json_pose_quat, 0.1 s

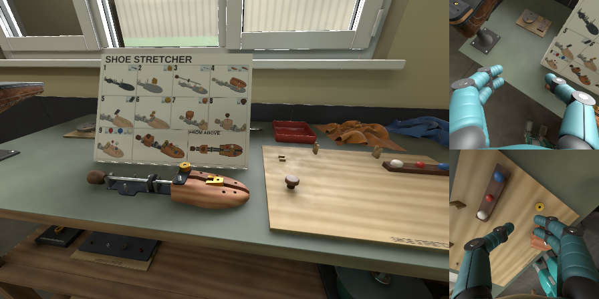R 404 -513 102, 3 -1 -100, -93 -37 -2, 32, tips 0 -25 145, 12 24 147, -12 24 146. L 507 349 259, 60 16 -79, 26 -97 0, 69, tips 0 44 145, 12 -43 147, -12 -43 147. Base. Head -7 28. Camera 197 -11 253, 88 -11 -46, -12 -99 0
{"right": {"position": [0.404, -0.513, 0.102], "rotation": [0.002, -0.827, 0.562, -0.014], "gripper": 0.032, "thumb": [0.000, -0.025, 0.145], "index": [0.012, 0.024, 0.147], "middle": [-0.012, 0.024, 0.146]}, "left": {"position": [0.507, 0.349, 0.259], "rotation": [0.041, -0.937, -0.123, -0.325], "gripper": 0.069, "thumb": [0.000, 0.044, 0.145], "index": [0.012, -0.043, 0.147], "middle": [-0.012, -0.043, 0.147]}, "base": [0.000, 0.000, 0.000], "head": [-0.121, 0.480]}

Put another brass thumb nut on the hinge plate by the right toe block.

{"right": {"position": [0.383, -0.532, 0.081], "rotation": [0.001, -0.817, 0.577, 0.005], "index": [0.012, 0.023, 0.147], "middle": [-0.012, 0.023, 0.146]}, "left": {"gripper": 0.070}, "head": [-0.120, 0.480]}
